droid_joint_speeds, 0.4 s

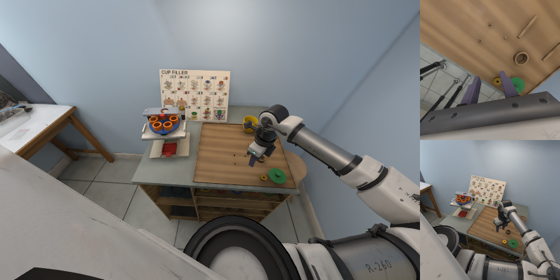R joints 64 93 -84 127 -84 92 -7, 620 -2 910, 0 1 -100, 94 -34 0, 42. Torso joints 609. Base. Camera 242 33 1399, 61 28 -74, 41 -91 0

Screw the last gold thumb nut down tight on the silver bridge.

[0.37, -0.14, -0.23, 0.06, -0.26, -0.09, -0.95, 0.61, 0.000, 0.000, 0.000, 0.000]
